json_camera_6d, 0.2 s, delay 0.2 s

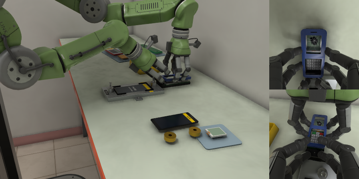R 98 -54 878, 63 46 63, 51 36 -78, 14, tips 18 -15 146, 18 15 147, -18 15 147, -18 -15 147. L 155 -51 900, -5 92 40, 34 39 -85, 41, tips 19 27 146, 18 -30 146, -18 -30 146, -18 27 146. Base. Camera 353, 1 -91 -41
{"right": {"position": [0.098, -0.054, 0.878], "rotation": [0.582, -0.813, 0.008, 0.513, 0.360, -0.779], "gripper": 0.014, "thumb": [0.018, -0.015, 0.146], "index": [0.018, 0.015, 0.147], "middle": [-0.018, 0.015, 0.147], "ring": [-0.018, -0.015, 0.147]}, "left": {"position": [0.155, -0.051, 0.900], "rotation": [0.939, -0.090, 0.333, 0.341, 0.393, -0.854], "gripper": 0.041, "thumb": [0.019, 0.027, 0.146], "index": [0.018, -0.030, 0.146], "middle": [-0.018, -0.030, 0.146], "ring": [-0.018, 0.027, 0.146]}, "base": [0.000, 0.000, 0.000]}

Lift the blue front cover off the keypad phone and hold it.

{"right": {"position": [0.097, -0.044, 0.880], "rotation": [0.590, -0.807, 0.017, 0.512, 0.358, -0.780], "gripper": 0.017, "thumb": [0.018, -0.018, 0.146], "index": [0.018, 0.018, 0.147], "middle": [-0.018, 0.024, 0.148], "ring": [-0.018, -0.023, 0.148]}, "left": {"position": [0.161, -0.058, 0.907], "rotation": [0.939, -0.097, 0.330, 0.341, 0.395, -0.853], "gripper": 0.026, "thumb": [0.019, -0.005, 0.132], "index": [0.018, 0.017, 0.122], "middle": [-0.018, 0.017, 0.122], "ring": [-0.018, -0.017, 0.123]}, "base": [0.000, 0.000, 0.000]}
